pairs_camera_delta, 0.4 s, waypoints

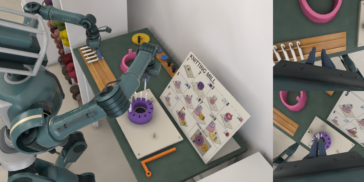R 42 -53 1290, -1 48 88, 96 26 -14, 4. L -197 -191 1566, 20 74 65, 5 65 -76, 20. Base. Camera 1143, 0 -67 -74

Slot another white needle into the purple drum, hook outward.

R: position x=+22 y=+15 z=-3 rotation rx=-10.9 ry=+24.7 rz=+33.9 grip=-4 | L: position x=-46 y=-15 z=+72 rotation rx=+4.4 ry=-21.8 rz=-7.4 | base forward=+0 left=+0 turn_left=+0.0
